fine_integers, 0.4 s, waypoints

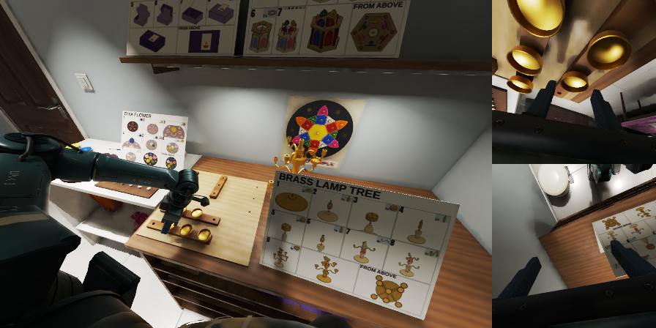R 349 -401 416, -1 0 -100, 0 100 0, 110. L 314 434 59, -23 44 -87, -88 -47 -1, 55. Base. Head 25 35. Camera 109 37 555, 74 35 -57, 42 -91 0
34911,-40054,41630,-5,-31268,31,11000,31378,43376,5858,-24044,14346,6375,5550,0,0,0,4365,6123

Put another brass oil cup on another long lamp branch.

34904,-40044,41657,-2,-31272,33,11000,31401,43336,4532,-24094,14390,6448,5550,-2,-1,-2,4345,6117
